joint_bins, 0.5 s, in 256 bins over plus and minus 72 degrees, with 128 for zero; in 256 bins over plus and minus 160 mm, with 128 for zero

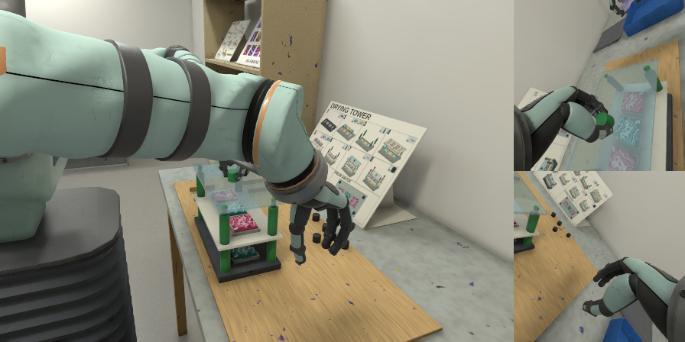R joints 98 117 -98 121 104 -47 29, 432 -425 209, 0 0 -100, 99 16 0, 36, tips 12 15 105, 20 64 106, 6 64 105. L joints 101 32 -79 110 83 -80 93, 428 -96 185, -1 1 -100, -79 62 1, 16, tips 13 -24 104, 20 -53 105, 5 -53 105. Torso joints 230. Base. Camera 228 -714 450, 35 86 -37, 93 -37 3

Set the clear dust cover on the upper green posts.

128 128 128 128 128 128 128 116 128 128 128 128 128 128 128 128 128 126 127 127 128 124 129 129 5 128 128 128 128 128 128 128 128 128 128 128 128 128
